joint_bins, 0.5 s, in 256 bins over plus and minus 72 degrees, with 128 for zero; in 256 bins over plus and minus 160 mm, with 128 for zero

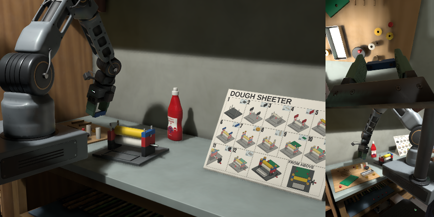R joints -18 38 106 34 38 73, 479 205 109, -5 34 -94, 99 14 0, 60. Torso joints 450. Base. Camera -605 -1067 483, 74 64 -22, 66 -75 0

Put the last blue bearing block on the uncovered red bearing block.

152 109 152 125 133 104 132 128 128 128 128
